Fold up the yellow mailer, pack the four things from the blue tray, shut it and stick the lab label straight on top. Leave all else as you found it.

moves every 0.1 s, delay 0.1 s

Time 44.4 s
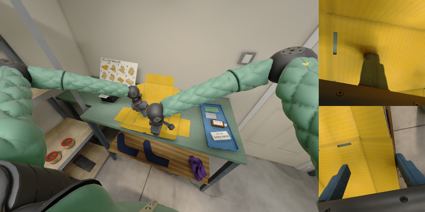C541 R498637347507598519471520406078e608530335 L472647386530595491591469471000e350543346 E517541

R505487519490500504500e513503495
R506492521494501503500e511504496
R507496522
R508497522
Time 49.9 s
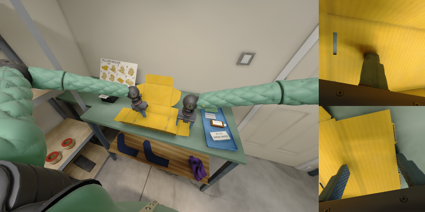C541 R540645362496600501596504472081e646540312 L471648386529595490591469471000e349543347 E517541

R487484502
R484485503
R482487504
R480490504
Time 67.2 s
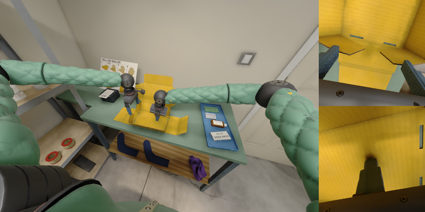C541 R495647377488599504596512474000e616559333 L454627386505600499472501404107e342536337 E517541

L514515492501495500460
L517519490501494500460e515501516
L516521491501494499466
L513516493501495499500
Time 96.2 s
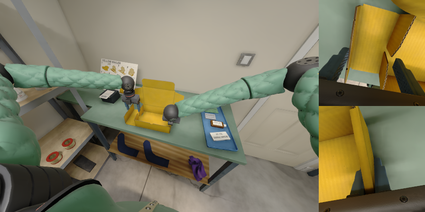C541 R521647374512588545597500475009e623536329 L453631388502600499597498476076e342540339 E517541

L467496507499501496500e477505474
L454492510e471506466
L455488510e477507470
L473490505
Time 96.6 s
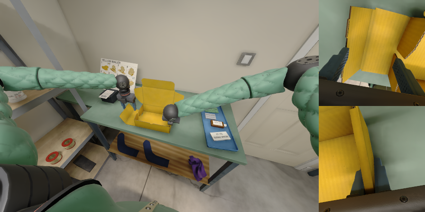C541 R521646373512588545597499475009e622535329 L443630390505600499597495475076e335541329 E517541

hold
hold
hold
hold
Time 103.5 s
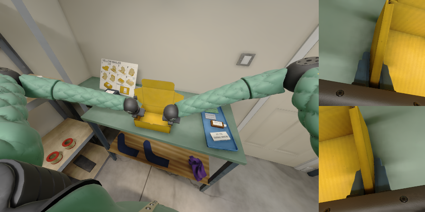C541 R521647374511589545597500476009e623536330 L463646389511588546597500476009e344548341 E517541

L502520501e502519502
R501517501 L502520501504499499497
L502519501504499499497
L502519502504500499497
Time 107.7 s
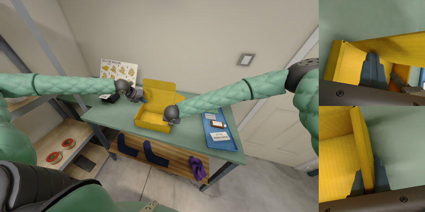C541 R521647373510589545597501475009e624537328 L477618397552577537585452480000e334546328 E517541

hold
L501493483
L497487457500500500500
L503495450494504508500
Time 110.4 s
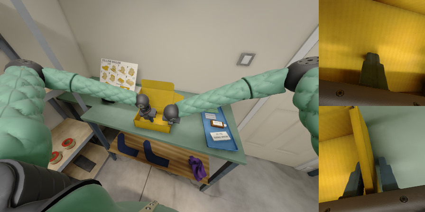C541 R521645373511589545597501476024e624535328 L486648375524596511594480473000e358546354 E517541

R507439496483496515500
R506455497485496514500
R502482499
hold
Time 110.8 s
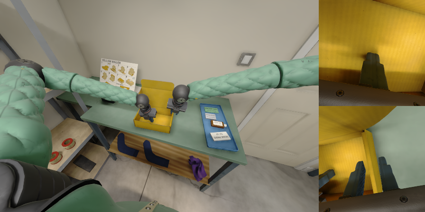C541 R523623372494595530597513480024e637524317 L486648375524596512594480473000e358546354 E517541

hold
R516495501497498511476e526502480
R533491503495497523500e555516457
R542490508495497527500
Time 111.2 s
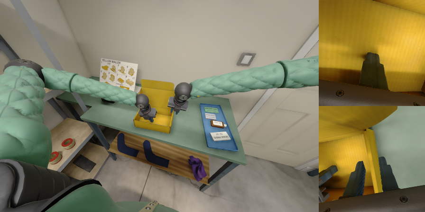C541 R526622372487596526596519481024e643524313 L487648374524596511594479473000e359545353 E517541

R541493516494496528500
R531498530494497523500
R515505544495499514500
R491507543496500507500e481527524
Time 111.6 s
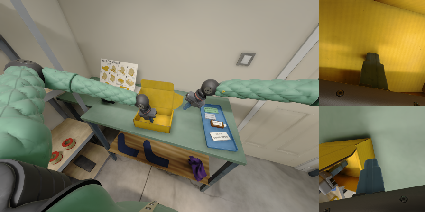C541 R541619381450585517583552482000e662541295 L485648375523597512594481473000e357546354 E517541

R470506533498500504500e472515533 Le506505505
R469502504
R486498469
R492498455503503499500
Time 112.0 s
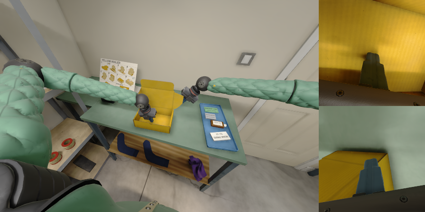C541 R533622392444582513580557480000e656547303 L486648374524596511594480473000e358545353 E517541

R482495460507505497500
R471493477511508494500
R466491492514510493500
R468491503516510492500
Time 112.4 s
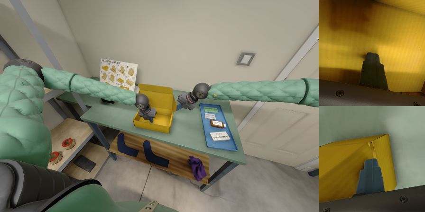C541 R525621378450583526581555480000e655537303 L485648375523597512594480473000e357545353 E517541

R471492514517511492500
R475492524517511493500e469507529
R483496533514508493500
R491499533510506494500
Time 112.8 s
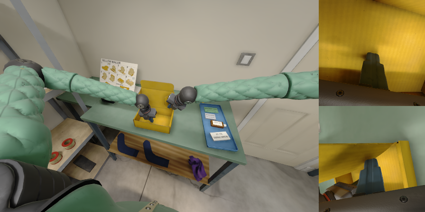C541 R513618384466578552584550479000e644535314 L486648375524596511594480473000e358545354 E517541

R497500519505503497500
R498497498502501499500
R490490473
R488484453498499499500e497489500 L501504500
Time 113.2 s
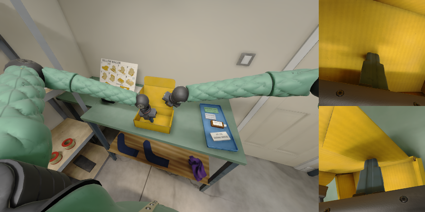C541 R511617391474575561586547479000e638536318 L486648375524596511594480473000e358545354 E517541

R504483445491495496500e508469489 L500480500
R524485446483492492500e516458479 L499453499
R539485447478490490500e522455471 L496436496500500499500
R548488454477491489500 L487441493498500498500
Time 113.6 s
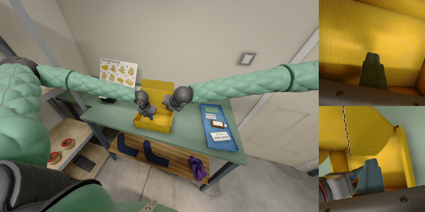C541 R513611369476584548590538479000e642524312 L486638374524596511594480473000e356541350 E517541

R557492466477494488500 L470452491496501495500
R561498478478497487500 L455467489494501492500
R563501487479500486500e514492482 L447475489492501490500
R557501492482501488500e509494487 L445478488491501490500
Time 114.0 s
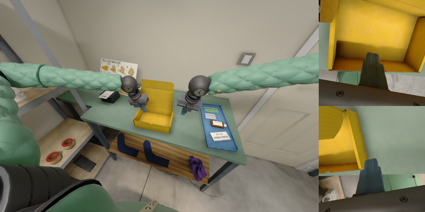C541 R536608355488598517596515478000e652512300 L473617371531595506592472474000e337539333 E517541

R534500496490501493500 L445478487491501490500
L446478486492501490500
L444477486491501490500
L452480488492501491500
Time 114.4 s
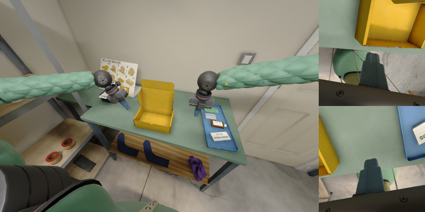C541 R552609353499600500597501476000e656510294 L449608366546589494586454477000e318549301 E517541

L473488493
hold
hold
hold
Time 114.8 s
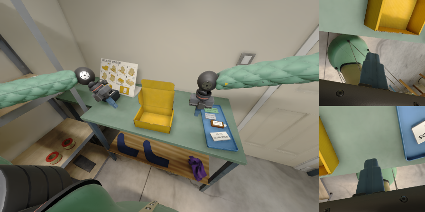C541 R552609353500600500597500476000e656510295 L436603364553584488582446480000e313554287 E517541

hold
hold
R499498497 L499498497
hold
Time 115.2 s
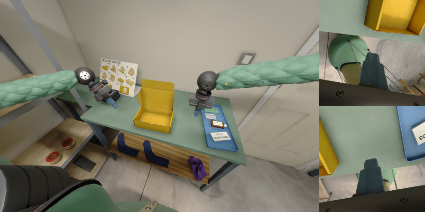C541 R552609353500600500597500476000e656510295 L436603363552584487582446480000e312554286 E517541

hold
hold
R517508495500514500540
R533517490500527500540
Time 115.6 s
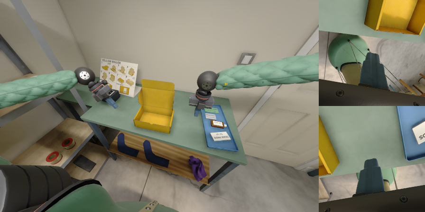C541 R552609353500600500597500476000e656510295 L436603363552584487582446480000e313554286 E517541

R541521488500532500540e522512478
R540520488500532500540e519510479
R539520489500532500529e518511479
R538520490500532500500
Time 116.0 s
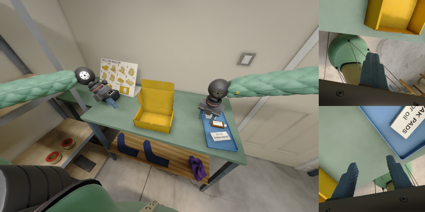C541 R567617349500600500577500436058e665514284 L436603363552584487582446480000e312554286 E517541

R539520490500532500500
R539520489500532499500
R539520489500532499500e519524475
R536518490500529500500e519530474
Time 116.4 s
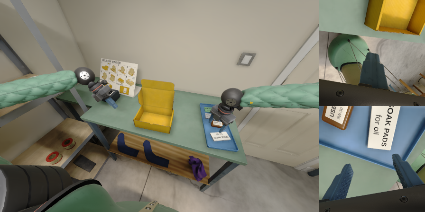C541 R584627345500600500537500407068e674520272 L436603364552584487582446480000e312554286 E517541

R523512493500519500500e512521484
R507503497
hold
R499498500
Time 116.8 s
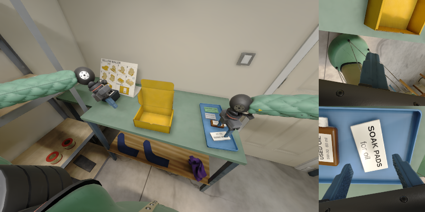C541 R594632342500600500509500400068e680528264 L435602364552584487582446480000e312554287 E517541

hold
hold
R502499499
R503500500
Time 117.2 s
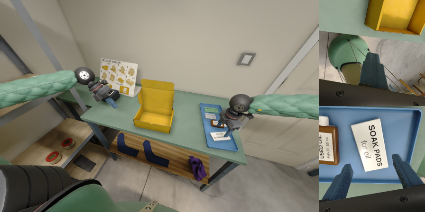C541 R594632342500600500509500400068e680528264 L435603364552584487582446480000e312554286 E517541

hold
R500499499
hold
hold
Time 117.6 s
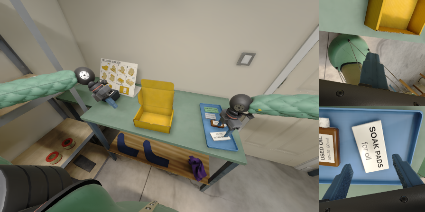C541 R594632343500600500509500400068e680528264 L435602364552584487582446480000e312554287 E517541

R500521498
R500541497
R500537497e496518515
R501522498e496509511
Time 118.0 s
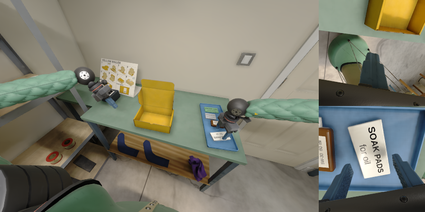C541 R594641343500600500509500400068e680533266 L436602364552584487582446480000e312554287 E517541

R500508499
hold
hold
hold
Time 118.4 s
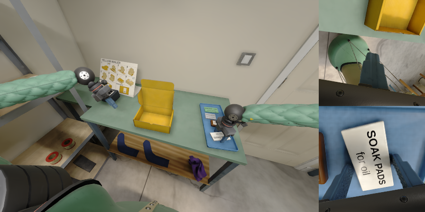C541 R594647342500600500509500400068e679535268 L435603363552584487582446480000e312554286 E517541

R501499499500500500496
hold
hold
R501499499500500500496
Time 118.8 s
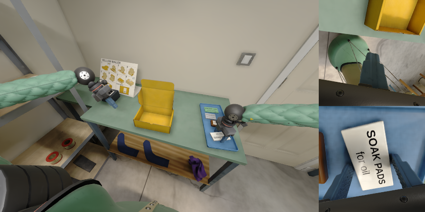C541 R594647342500600500509500400064e679535268 L435603364552584487582446480000e312554287 E517541

hold
R500499498500500500496
hold
R501499499500500500496
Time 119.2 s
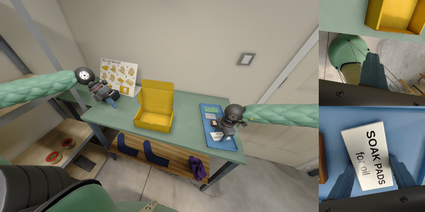C541 R594647342500600500509500400058e679535268 L435603364552584487582446480000e312554286 E517541

hold
hold
R499495499
R494473500501496501500
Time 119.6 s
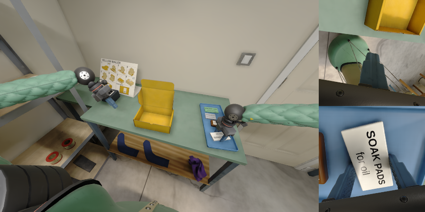C541 R594647342500600500509500400057e679535268 L435603364552584487582446480000e312554287 E517541

R485453501501490501500e496478502
R467457503500478500500e485477522
R449475505499467499500e475484543
R442485507499463499500e469491551
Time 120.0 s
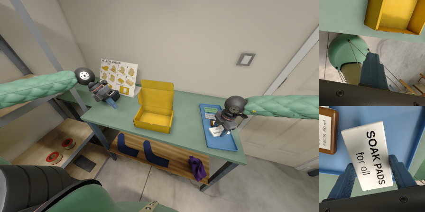C541 R586633343500600501527501404057e676528271 L435603364552584487582446480000e312554287 E517541

R440486508500461500500e465491551
R442488506500462501500e463492548
R440487505500462501500e460493548
R439488506500467501500e458495547
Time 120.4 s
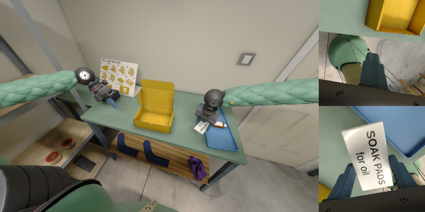C541 R560627346501600500576499435057e662522292 L436603363552584487582446480000e312554286 E517541

R438491508500473501500e453499547
R436493511500481501500e449502547
R436496513501489501500e445504545
R438498514501495500500e446507541
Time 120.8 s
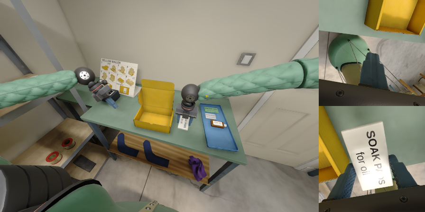C541 R532623351500600499596499471057e642520312 L436603363552584487582446480000e313554286 E517541

R437499514e442508539
R437499514e441508535
R439499515e444509530
R439499518e441512528
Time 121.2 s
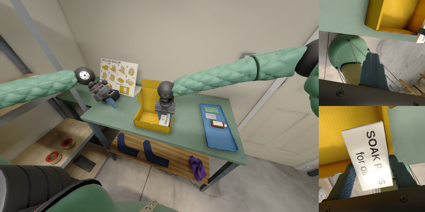C541 R504623357501600500597499476057e618521328 L436603363552584487582446480000e313554286 E517541

R444502523e444514524
R460513532e455523519
R477526538e468528514
R492544526e478536511
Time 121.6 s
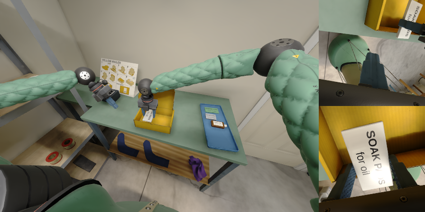C541 R481626368501600499597499476057e596527338 L437603363552584487582446480000e314554286 E517541

R500554509e487539508
R503541500e492531505
R503522498e493517503
R502507498
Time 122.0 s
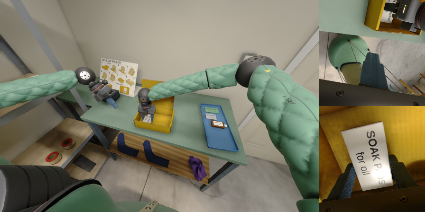C541 R478646375500600500597500476057e590540341 L437603363552584487582446480000e313554286 E517541

hold
hold
hold
R501499499500500500511
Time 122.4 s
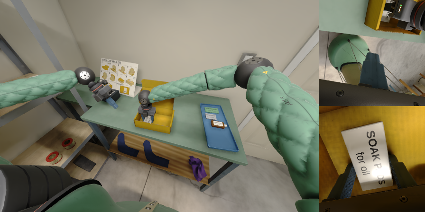C541 R479648375500600500597500476057e589540342 L437603363552584487582446480000e314554286 E517541

hold
hold
R501499499
R501494499
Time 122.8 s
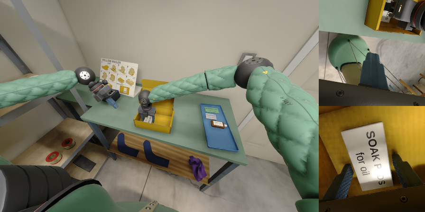C541 R479648375500600500597500476068e589540342 L437603363552584487582446480000e313554286 E517541

R501470498
R504446496
R521447485
R540464474e539477485
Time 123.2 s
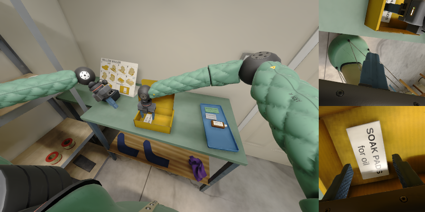C541 R479636375500600500597500476068e592533340 L437603363552584487582446480000e314554286 E517541

R553476470e549481480
R558485470e552487477
R563491475e554493474
R563496481e553497472
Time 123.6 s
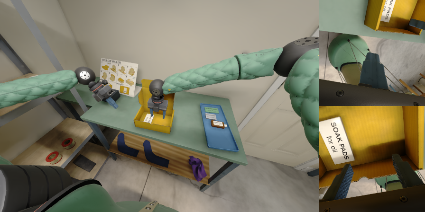C541 R500624363500600501597500476068e614523331 L437603363552584487582446480000e313554286 E517541

R566498484499501500500e553499468
R566499487499504500500e550501466
R567500498500510500500e547503465
R563502512500517500500e538506470
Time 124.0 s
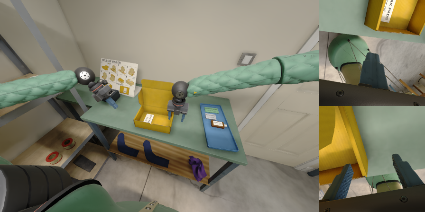C541 R528623356500600500596500473068e639521315 L436603363552584487582446480000e313554286 E517541

R559504526499525499500e529509477
R556506534499530499500e519509484
R554507539500532500500e514509488
R553506541501533500500e510509492
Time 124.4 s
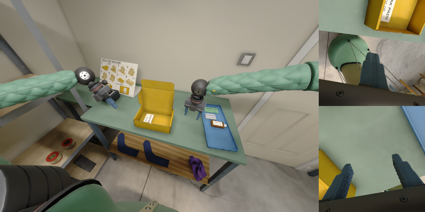C541 R554625367500600499581500442068e653523303 L436603363552584487582446480000e312554286 E517541

R553506540500533499500e508511495
R554506539500533499500e504512499
R553506539501533500500e502511501
R551506539501532500500e499511504
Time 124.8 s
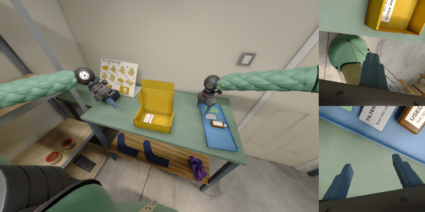C541 R578628385500600499542499409068e658526298 L436603363552584487582446480000e312554286 E517541

R552506540501532499500e496511507
R548505537501530499500e494511509
R530502522501519499500
R509500506
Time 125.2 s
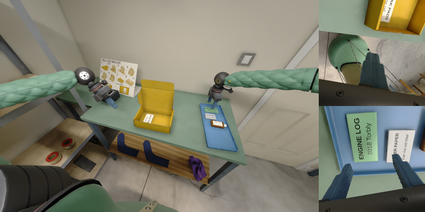C541 R600632402500600500495500400068e658530299 L436603363552584487582446480000e312554286 E517541

hold
R499498498500500500500
hold
hold
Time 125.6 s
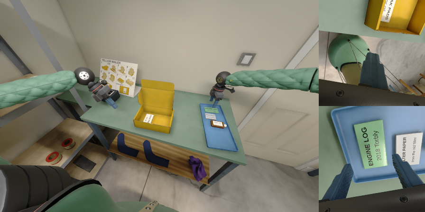C541 R602632404500600500489500401068e658530299 L435603363552584487582446480000e312554286 E517541

hold
hold
hold
R499498499
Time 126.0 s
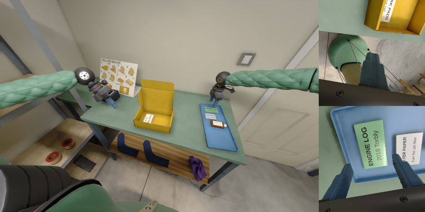C541 R602632404500600500489500401068e658530299 L436603363552584487582446480000e312554286 E517541

hold
hold
hold
R503522497500503500500
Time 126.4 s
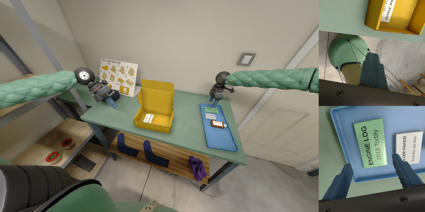C541 R602632404500600500489500401068e657530299 L436603363552584487582446480000e312554286 E517541

R505543495500505500500
R504540496500504500500
R502521499
R500508499501500500500
